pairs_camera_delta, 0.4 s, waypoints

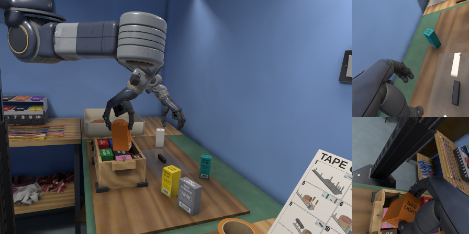R -192 31 817, 2 96 27, -99 0 10, 51, tips 15 13 125, 24 79 125, 6 79 125, -10 42 56, -22 42 51. L -20 42 1134, -7 98 21, -92 -15 35, 58, tips 15 -10 124, 24 -83 125, 6 -84 125, -10 -40 66, -21 -39 60. Base. Camera 462, 8 -97 -22

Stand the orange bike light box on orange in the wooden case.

R: position x=-48 y=-13 z=+127 rotation rx=+5.2 ry=-25.8 rz=-8.4 grip=-15 thumb thumb_x=+2 thumb_y=+13 thumb_z=-2 index index_x=-1 index_y=-7 index_z=+0 middle middle_x=+0 middle_y=-6 middle_z=-1 ring ring_x=+0 ring_y=+0 ring_z=+0 little little_x=+1 little_y=-1 little_z=+0 | L: position x=+36 y=-8 z=+86 rotation rx=+1.4 ry=-13.6 rz=-3.0 thumb thumb_x=-1 thumb_y=+0 thumb_z=+0 index index_x=+0 index_y=+0 index_z=+1 middle middle_x=+0 middle_y=+0 middle_z=+0 ring ring_x=+0 ring_y=+0 ring_z=+0 little little_x=+0 little_y=+0 little_z=+0 | base forward=+0 left=+0 turn_left=+0.0
